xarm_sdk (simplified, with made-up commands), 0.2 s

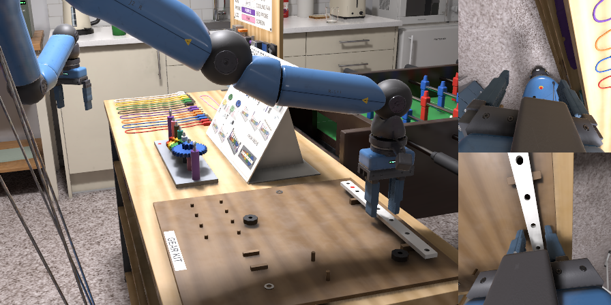R 598 -538 39, 0 0 -100, 94 -34 0, 39. L 350 538 74, 0 0 -100, 60 -80 0, 94. Base. Camera -214 -1207 524, 52 78 -34, 83 -56 -3
right.set_servo_cartesian([598.2, -537.7, 38.5, -179.8, -0.1, 70.2])
right.set_gripper_position(352)
left.set_servo_cartesian([349.6, 537.8, 74.2, 179.8, -0.1, 37.1])
left.set_gripper_position(850)
base.move(0.0, 0.0, 0.0)

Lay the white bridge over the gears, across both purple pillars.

right.set_servo_cartesian([598.6, -537.7, 29.3, -180.0, -0.1, 70.2])
left.set_servo_cartesian([349.5, 538.0, 74.1, 179.8, -0.1, 37.1])
base.move(-0.1, -0.1, 0.0)
